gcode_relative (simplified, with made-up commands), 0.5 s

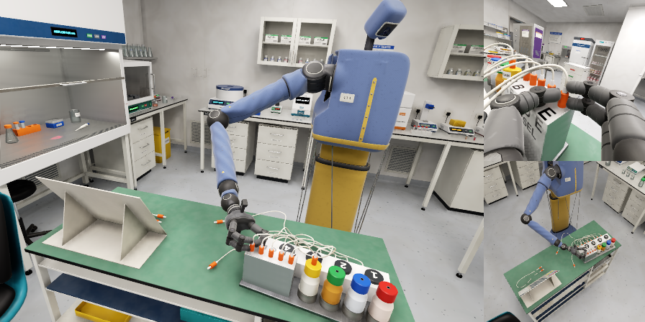R 922 -242 153, 76 65 1, 64 -75 14, 6, tips 0 -16 158, 15 12 159, -15 13 159. Base. Camera 1560 -61 718, -86 -32 -38, -37 93 6

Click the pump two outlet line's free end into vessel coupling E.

G91 G1 X-0.1 Y-0.3 Z5.1 A0.0 B0.0 C0.0 S0.0
